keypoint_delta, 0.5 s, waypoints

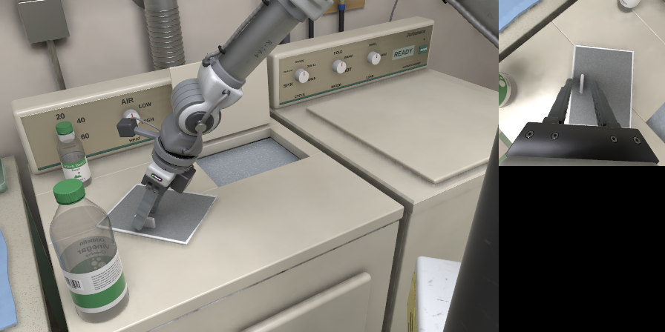R -200 461 618, -47 87 16, 31 0 95, 36. Camera 494, -2 52 86, 100 5 0

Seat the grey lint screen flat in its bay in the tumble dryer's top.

R497509500500499502500499502
